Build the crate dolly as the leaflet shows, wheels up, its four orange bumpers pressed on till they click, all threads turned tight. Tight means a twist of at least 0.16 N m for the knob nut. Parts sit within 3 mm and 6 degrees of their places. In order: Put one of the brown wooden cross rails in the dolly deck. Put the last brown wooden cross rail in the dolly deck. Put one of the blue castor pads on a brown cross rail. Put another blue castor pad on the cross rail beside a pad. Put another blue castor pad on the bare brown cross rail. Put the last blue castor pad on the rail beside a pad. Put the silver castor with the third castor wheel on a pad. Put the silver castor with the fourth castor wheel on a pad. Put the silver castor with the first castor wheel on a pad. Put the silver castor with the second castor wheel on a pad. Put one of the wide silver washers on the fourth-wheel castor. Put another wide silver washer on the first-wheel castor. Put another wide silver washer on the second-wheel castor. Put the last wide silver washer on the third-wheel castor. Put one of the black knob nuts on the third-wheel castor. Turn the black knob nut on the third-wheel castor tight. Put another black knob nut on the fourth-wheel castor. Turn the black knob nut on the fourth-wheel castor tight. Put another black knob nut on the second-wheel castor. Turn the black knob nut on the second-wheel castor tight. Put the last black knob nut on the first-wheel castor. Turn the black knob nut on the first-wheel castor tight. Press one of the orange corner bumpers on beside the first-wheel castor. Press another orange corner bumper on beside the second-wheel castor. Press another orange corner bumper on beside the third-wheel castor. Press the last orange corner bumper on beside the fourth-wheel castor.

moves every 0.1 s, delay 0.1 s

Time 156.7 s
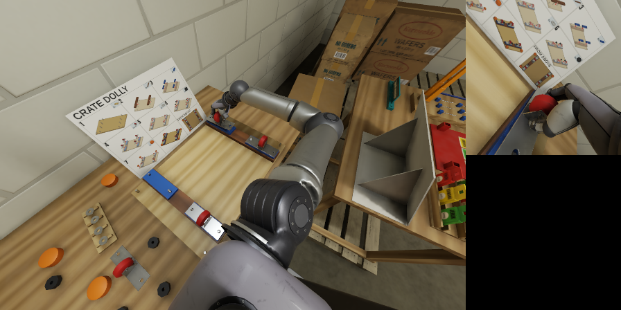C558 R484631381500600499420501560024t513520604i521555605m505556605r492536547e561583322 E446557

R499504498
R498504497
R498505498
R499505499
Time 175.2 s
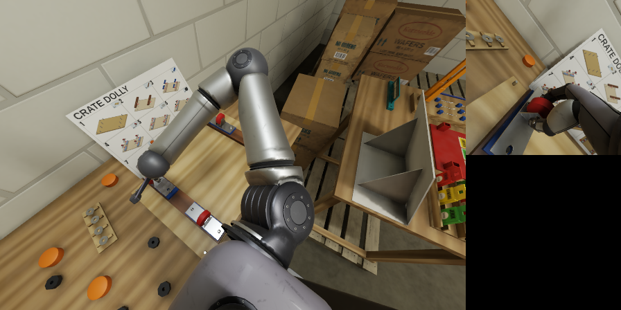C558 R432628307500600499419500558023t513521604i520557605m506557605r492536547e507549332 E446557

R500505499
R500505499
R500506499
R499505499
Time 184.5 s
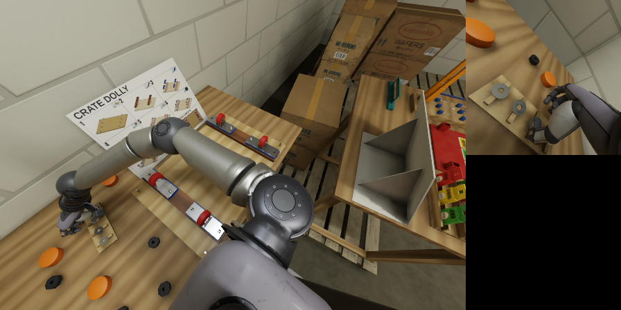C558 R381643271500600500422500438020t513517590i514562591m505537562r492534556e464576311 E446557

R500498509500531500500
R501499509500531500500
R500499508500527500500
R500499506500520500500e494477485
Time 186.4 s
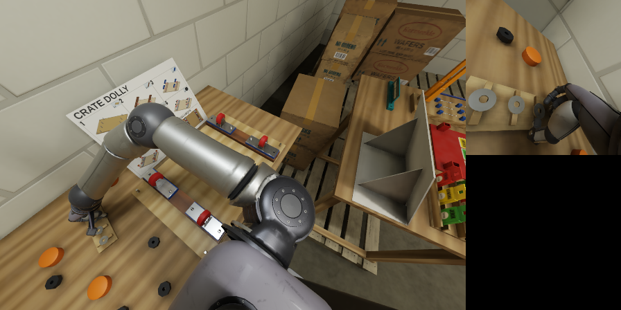C558 R381647277500600500401500484020t513517590i514562591m505537562r492534556e461561304 E446557

hold
hold
Rt501504500i500496500
Rt501505500
Ri500496500
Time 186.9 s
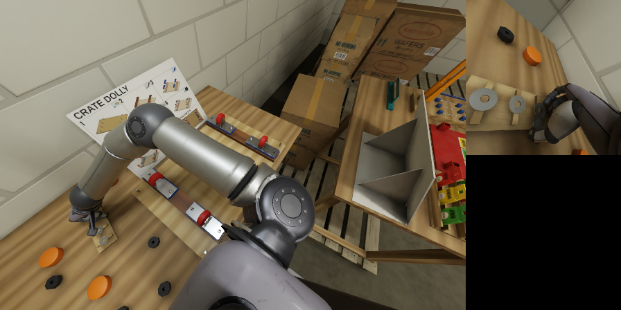C558 R381648277500600500401500484017t514519590i514560591m505537562r492534556e461561304 E446557

Rt500499500i501496500
Rt499497500i500496501
Ri500496501
Ri500495500
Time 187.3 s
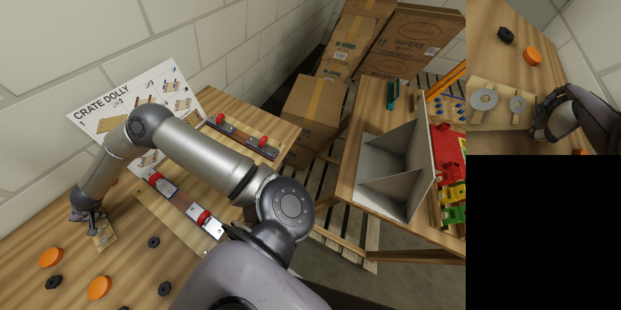C558 R381648277500600500401500484015t514519590i514556592m505537562r492534556e461561304 E446557

Rt500499500i501495500
Ri501495500
Ri500495500
Rt500502500i500498499
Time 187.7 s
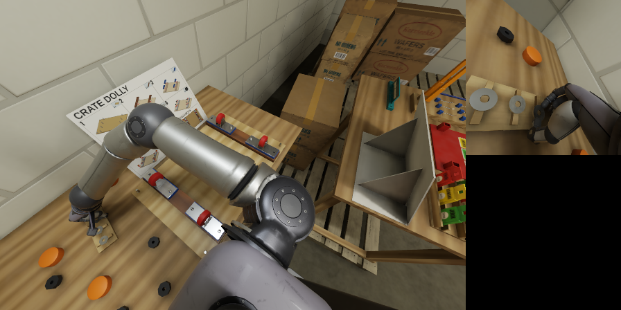C558 R381648277500600500401500484014t514517590i515551592m505537562r492534556e461561304 E446557

Rt501505499i501497497m500500498r500500498
Rm500500497
R500497499t500502499i500498498r500500497
R500494499i500497499m500500497
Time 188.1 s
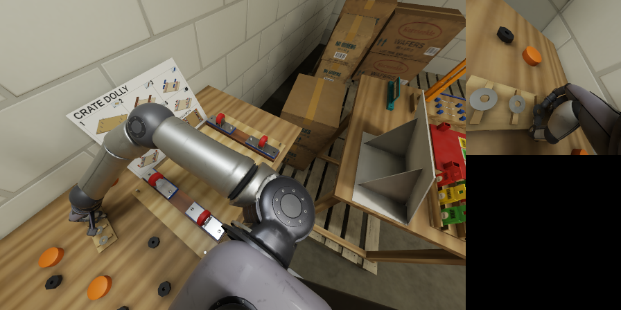C558 R381647277500600500401500484012t514520591i515552592m505537560r492534554e460561304 E446557

R500488499t499500499m500500497r500500498
R500483499r500501498
R500479499
R500480499
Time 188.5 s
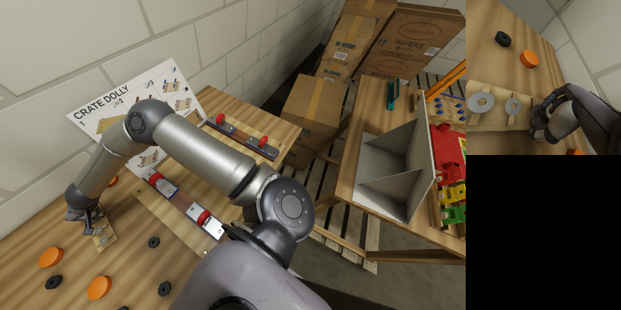C558 R381644277500600500401500484012t514519590i515551592m505537557r492534551e461559304 E446557

R500485499
hold
hold
hold
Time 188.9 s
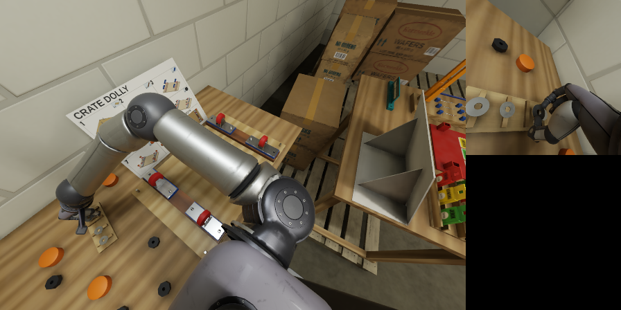C558 R381639276500600500401500484012t514519590i515551592m505537557r492535551e462556305 E446557

hold
R505494502499500500500
R511488506
R521476512499499500500e521482519
R532467518500498500500e533475526
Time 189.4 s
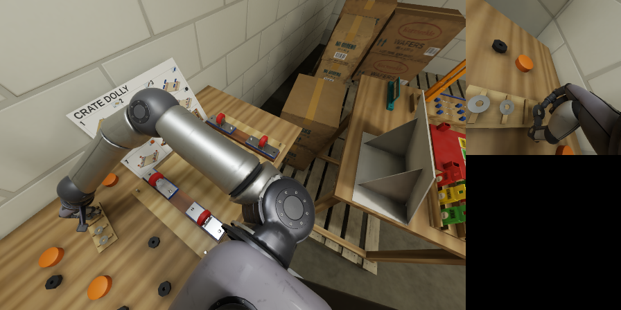C558 R383637278500600499401500484012t514519590i515551592m505537557r492535551e464554306 E446557

R544461525500496500500
R554463531500496500500
R560473534500495499500t500502499
R563483536500495499500i501496498m500500499r500500499e566491536
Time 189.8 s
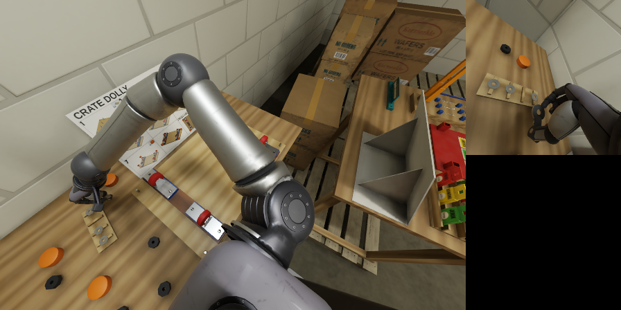C558 R398624287499600499402499480012t514519590i515551592m505537557r492535551e478545316 E446557

R564493536500495499500t500503499r500500498e569502534
R565498536500495499500i501495498m500500498e573510531
R565500536500495499500t500503499m500500498r500501498e577517526
R565500537500495499500m500500498r500501498e580525520
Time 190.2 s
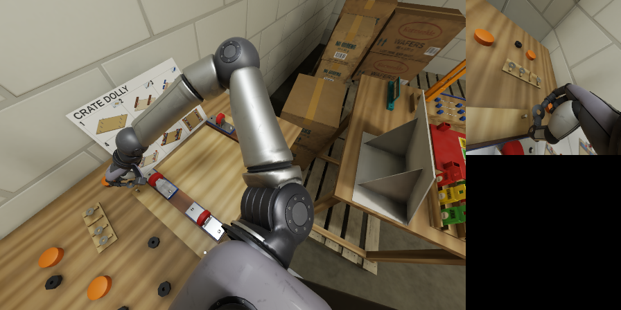C558 R420621300500600499403499474012t514520591i515551592m505537555r492535549e501543328 E446557

R565500537500495499500t499503498m500501498e583533513
R565501537500495499500e585542505
R565501536501495499500e584553496
R564501536500495499500
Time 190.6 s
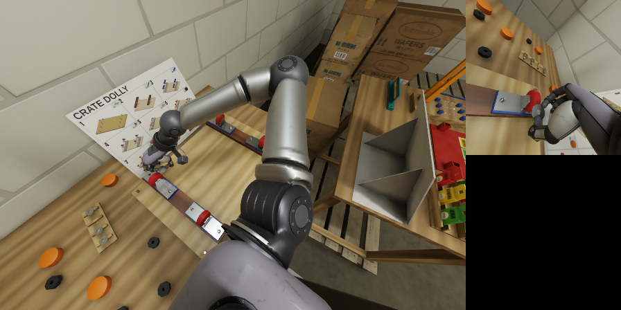C558 R442621313500600499405499469012t514520591i515552592m505538553r492536547e530554334 E446557

R564501536500495499500
R564501536500495499500
R564501536500495499500
R565501537500495499500
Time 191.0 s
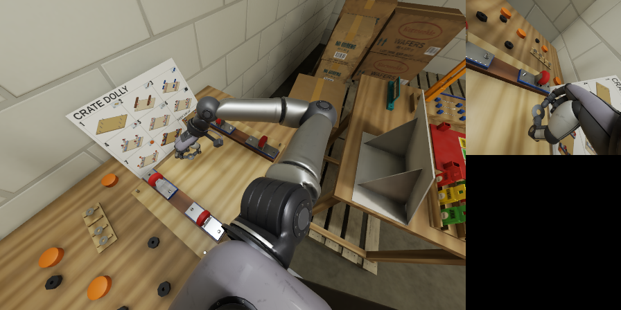C558 R464621326499600500407499464012t514520591i515552592m505538553r492536547e555577327 E446557

R565501537500495499500
R565501537500495498500
R565501538500495498500e513522477
R565501538500495498500e509516482
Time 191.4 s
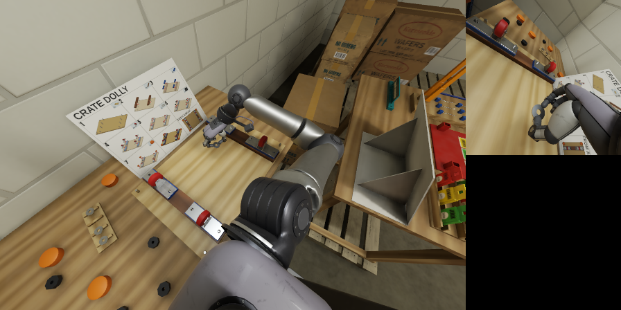C558 R486622339499600500409499458012t514520591i515552592m505538553r492536547e566596315 E446557

R564502537500495499500
R561504535500495499500
R553511530500496499500
R543518525500497499500
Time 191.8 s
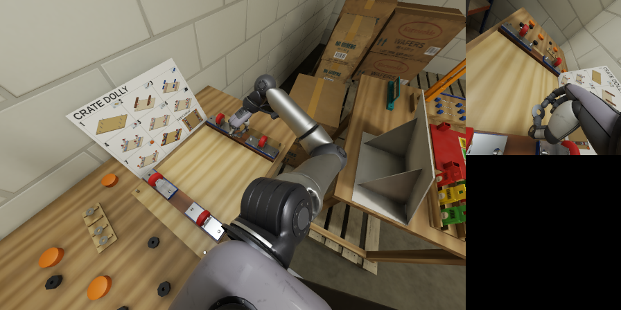C558 R507623352499600499412499453012t514520591i515552592m505538553r492536547e568600309 E446557

R530525517
R519527511500499499500e500505497
R510524505t499501498i500497499
R504517502t499500498i500498499m500499501r500500501
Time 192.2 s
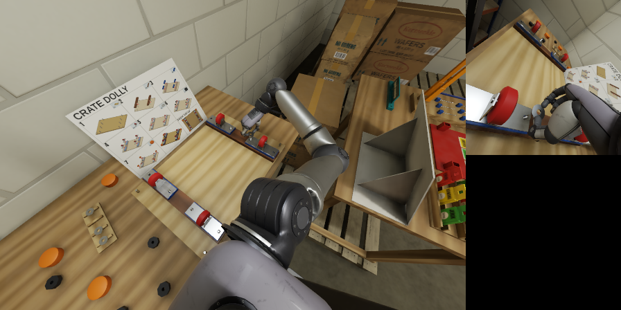C558 R517631358499600499413499451012t514520591i515552592m505538553r492536547e569600308 E446557

Rm500499503r500499502
hold
Rr500499502
hold
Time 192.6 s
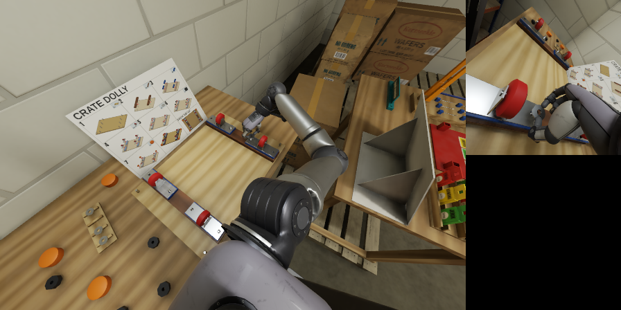C558 R518634358500600499413499451012t513519590i515552592m505537556r492535549e569601307 E446557

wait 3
R498500500
hold
hold
R498499499
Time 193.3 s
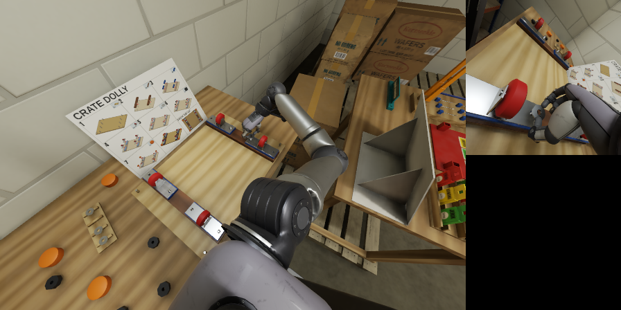C558 R518634358500600499413500451012t513519590i515552592m505537556r492535550e569601307 E446557

hold
R499499499
hold
R499500499
R499501499501500499500
R499502499
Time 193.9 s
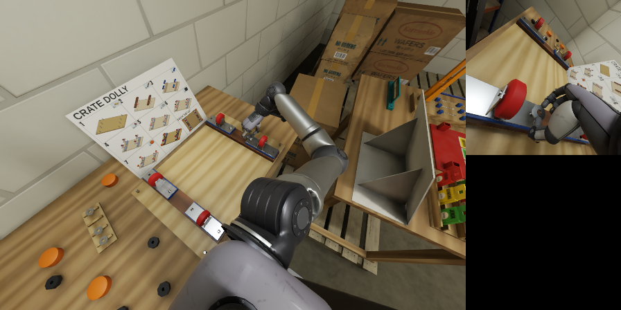C558 R518634358500600499413500451012t513519590i515552592m505537556r492535550e569601307 E446557

R499504499
R499505499
R499506499
R499505499
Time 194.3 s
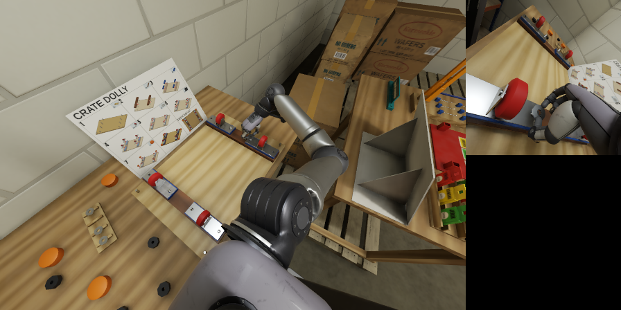C558 R517636358501600500413501451012t513519590i515552592m505537556r492535550e569601307 E446557

R500505499
R500505500
R499505500
R499505500
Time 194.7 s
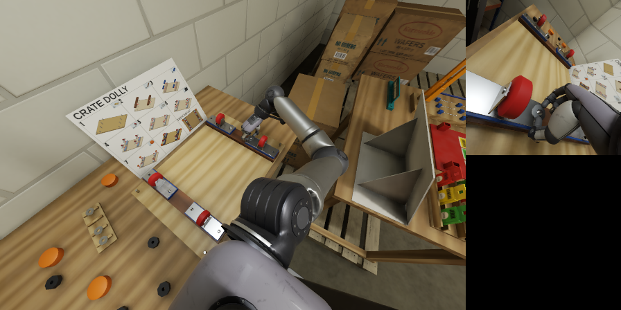C558 R518638358501600500413501451012t513519590i515552592m505537556r492535550e569602307 E446557

R499505499
hold
hold
hold
